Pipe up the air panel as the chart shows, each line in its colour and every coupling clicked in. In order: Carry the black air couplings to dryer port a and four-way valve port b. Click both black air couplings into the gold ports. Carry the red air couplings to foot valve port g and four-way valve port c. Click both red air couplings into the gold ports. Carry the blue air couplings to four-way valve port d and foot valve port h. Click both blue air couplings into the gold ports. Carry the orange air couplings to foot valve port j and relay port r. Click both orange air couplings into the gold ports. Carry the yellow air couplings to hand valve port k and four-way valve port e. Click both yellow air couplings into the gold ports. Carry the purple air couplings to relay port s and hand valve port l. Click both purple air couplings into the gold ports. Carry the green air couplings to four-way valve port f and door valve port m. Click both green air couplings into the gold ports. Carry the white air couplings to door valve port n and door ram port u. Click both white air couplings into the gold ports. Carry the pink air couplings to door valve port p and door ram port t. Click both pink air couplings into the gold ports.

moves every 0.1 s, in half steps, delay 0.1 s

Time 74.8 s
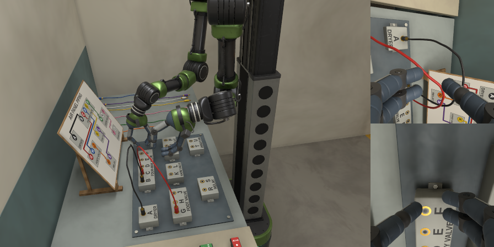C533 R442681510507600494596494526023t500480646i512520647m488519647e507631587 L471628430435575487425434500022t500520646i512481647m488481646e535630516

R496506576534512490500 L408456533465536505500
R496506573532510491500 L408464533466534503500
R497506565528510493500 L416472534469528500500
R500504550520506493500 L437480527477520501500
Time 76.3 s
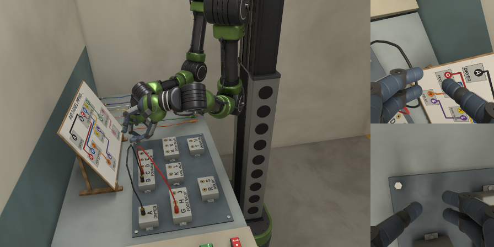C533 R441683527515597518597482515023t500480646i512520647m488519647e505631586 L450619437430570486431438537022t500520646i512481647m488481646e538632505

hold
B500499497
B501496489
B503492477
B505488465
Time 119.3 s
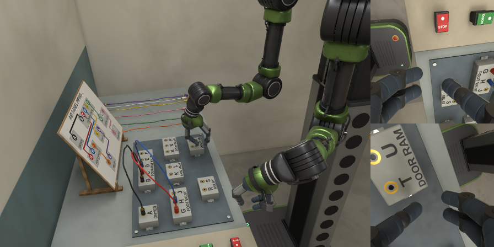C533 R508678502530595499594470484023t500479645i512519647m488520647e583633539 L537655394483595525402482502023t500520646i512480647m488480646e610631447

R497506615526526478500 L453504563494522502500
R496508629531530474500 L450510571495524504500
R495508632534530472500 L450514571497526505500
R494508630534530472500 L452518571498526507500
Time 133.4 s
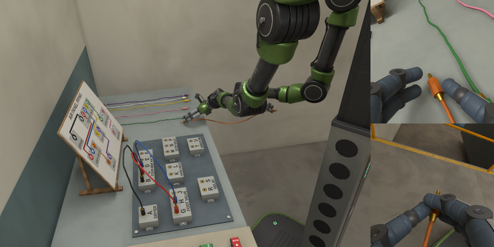C533 R605691585585553498521462410000t500490645i512499643m488514647e632633525 L492693576415552499522537590023t500520646i512480647m488480646e553622483

L500512497
hold
Lt500503501
Lt500504501
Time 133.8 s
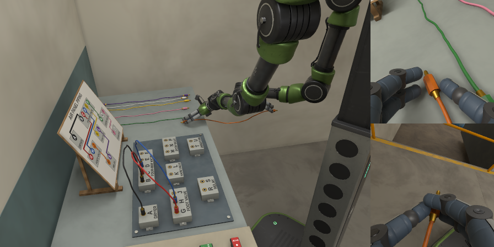C533 R605691585585553498521462410000t500490645i512499643m488514647e632633525 L492695576415553500523536590020t500518645i512480647m488480646e552621485

L499510493497498500500t500505501
Lt500506501
hold
Lt500507502
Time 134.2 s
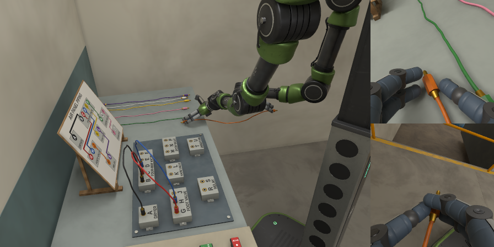C533 R605691585585553498521462410000t500490645i512499643m488514647e631633525 L492696576415553500523536591020t500517645i512480647m488480646e552621485

Lt500508502
L501508492t500509502
Lt500499502i500506500m500504501
Lt500498501m500504500
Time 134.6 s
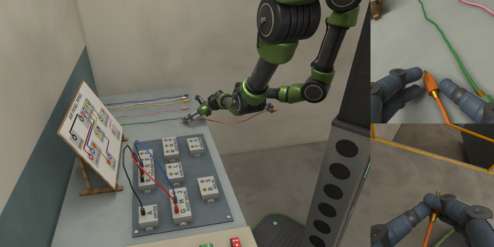C533 R605691585585553498521462410000t500490645i512499643m488514647e631633525 L492696576415553500522536591020t500517644i512480647m488480646e552621485

Lt500497501i500506500m500505500
Lt500496501i500506500m500505500
R500498497 Lt500496501i500506500m500505500
Lt500501501i500506500m500501500
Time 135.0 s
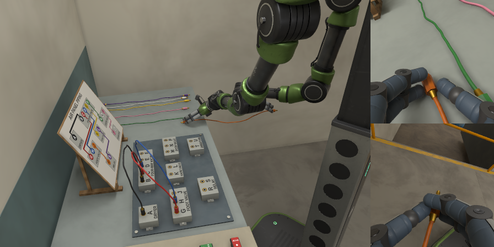C533 R605691585585553498521462410000t500490645i512499643m488514647e631633525 L492696577415553500522536591011t500513645i512487647m488484647e552621485

Lt500503500i500506499m500500499
Lt500499500i500501500m500503499
Lt500489495i500507496m500511496
Lt500480490i500514493m500518493
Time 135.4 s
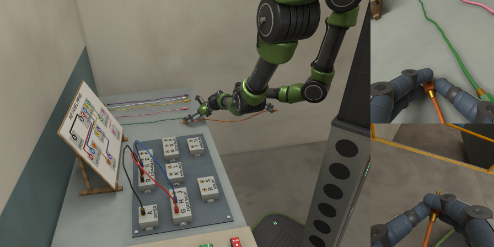C533 R605691585585553498521462410000t500490645i512499643m488514647e632633525 L492696576415553500522536590006t500512645i512493647m488484647e552621485

Lt500475485i500519489m500524489
Lt500478488i500514493m500525489
Lt500480489i500511494m500526488
Lt500481490
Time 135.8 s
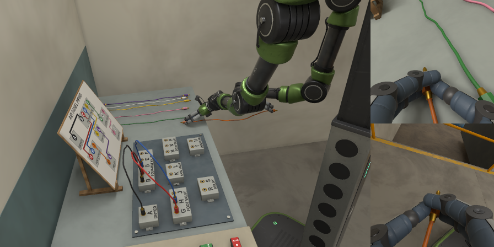C533 R605691585585553498521462410000t500490645i512499643m488514647e632633525 L492696576415553499522537590000t500506642i512501642m488484647e552621485

hold
hold
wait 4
R504498499 L501494494
R513500503 L502480496
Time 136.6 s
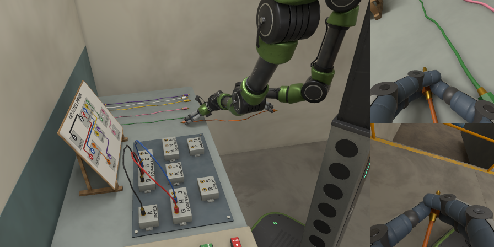C533 R605691585585553498521462410000t500490645i512499643m488514647e632633525 L492696576415553499522537590000t500506643i512501642m488484647e552621485

R519500505501500502500 L502462493502500499500
R525500502501500504500 L502444490503498495500t500487494i500506497m500523490
R522498498502498514500 L503442482505492488500t500493497i500501499m500519492
R511496491501496526500 L499454474511486475500t500495499i500499501m500516494
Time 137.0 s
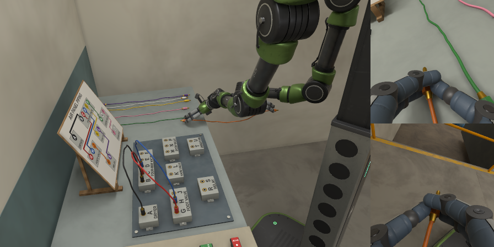C533 R607691586584554498521463410000t500490645i512499643m488514647e633633524 L492692575416554499522537590000t500506643i512501642m488484647e553623482

R496490485500494537500 L497468469513480466500
R485484479500492544500 L495478463518478459500i500501500
R477478472500492547500 L495482457518476456500
R472474469500490547500 L497482453521478456500t500491497i500502499
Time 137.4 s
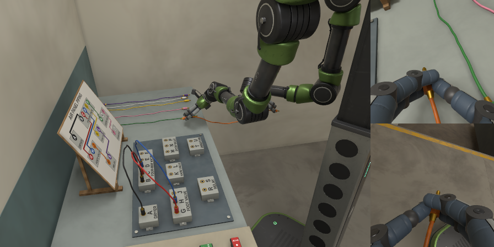C533 R608690584574567500530467410000t500490645i512499643m488514647e641633518 L492686571425567496519527594000t500508645i512499644m488485647e553626475

R468468464499490545500 L498480447521478456500
R464464463499490545500 L498476442522480458500
R458460459497490547500 L499472436522478458500
R454460458497488547500 L499468428522478458500
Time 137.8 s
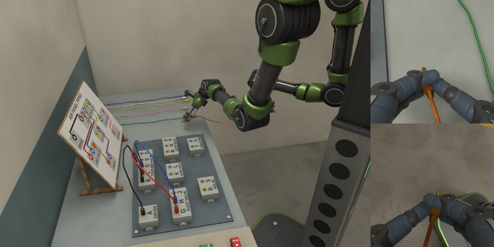C533 R602686579555584503542476412000t500490645i512499643m488514647e650632512 L492684563444583496512512599000t500508645i512499644m488484647e552628467

R449460454496488545500t500509496 L499464418523476460500
R443462451495488544500 L497462406523474460500
R435464450492486543500 L497462396522472461500
R425470448491486542500 L496464386522470464500t500489495i500504498m500518492
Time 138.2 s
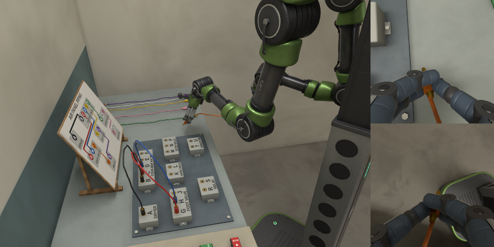C533 R595681574535594504551485415000t500490644i512499643m488514647e657630508 L492680553462593501502500600000t500508645i512499644m488484647e553631457

R411476447491484542500 L499466381520468465500t500487493i500506497m500520491
R395480447489484540500 L504468380520466465500t500484492i500508496m500522490
R391484450490484535500 L507470393518470469500t500482491i500509495m500524489
R397486458492486530500t500511495i500497498m500484493 L510476416515474474500t500481489i500510494m500527487
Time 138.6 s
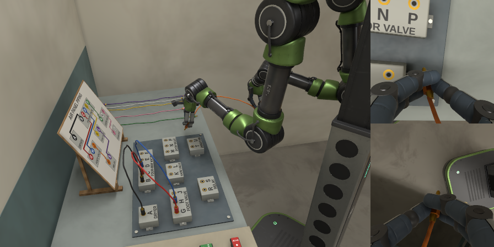C533 R582677566512599502560494420000t500490644i512499643m488514647e660630508 L492674536481598508485489598000t500507644i512500643m488484647e559633444

R422490469492490522500t500513494i500495497m500482492 L509482443511482483500t500480488i500511493
R453494482t500511495i500497498m500484493 Lt500482490i500509495m500526488
R480496491t500508497i500499500m500486494 L504494486t500488495i500504498m500522491
Lt500494498i500500501m500518493
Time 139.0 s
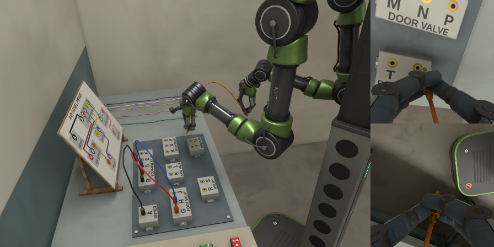C533 R565675559496600497567500425000t500490644i512498643m488514647e657631512 L494670522494599516469483594000t500506644i512502642m488484647e564633438

L503498497
hold
Li500501499m500517493
hold
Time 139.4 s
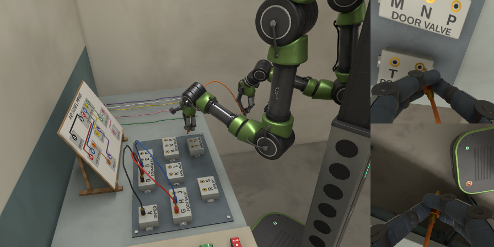C533 R564675558495600497567501426000t500490644i512499643m488514647e657631512 L494670522494599516468483593000t500508645i512500644m488485647e565633438

hold
R503500500
hold
hold
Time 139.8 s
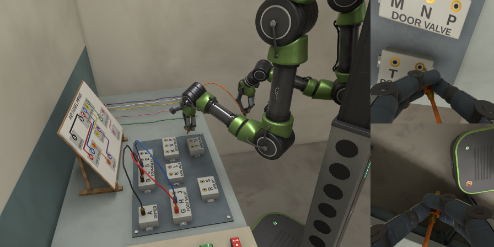C533 R564675559495600497567501426000t500490644i512499643m488514647e657631512 L494670522494599516468483593000t500508645i512500643m488485647e564633438

hold
hold
hold
hold
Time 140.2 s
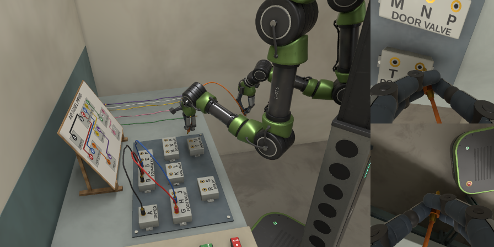C533 R564675559495600497567501426000t500490644i512499643m488514647e657631512 L494670522494599516468483593000t500508645i512500643m488485647e565633438

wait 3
B501498505
B503495513
B506491524
B509487534
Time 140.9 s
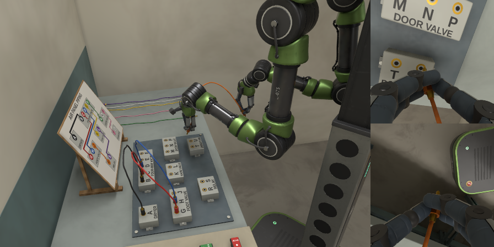C533 R564675558495600497567501426000t500490644i512499643m488514647e656631514 L493670521494599516468483593000t500508645i512500643m488485647e565633438

B512483543
B514480551
B516478558
B518476565
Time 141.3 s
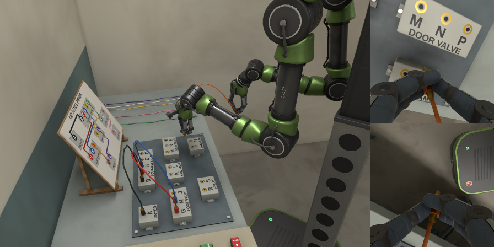C533 R554675560496600496576501435000t500490644i512499643m488514647e651631526 L489670514492599515456483588000t500508645i512500643m488485647e570633440

R500498500 B520473571
B521471576
B522470580
B523470583
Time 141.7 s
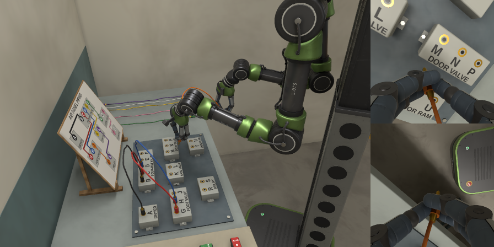C533 R537674559497600495588501452000t500490644i512499643m488514647e640631546 L483670501489599513439483578000t500508645i512500643m488485647e577633445

B523469585
B523469585
B523469584
B523469582
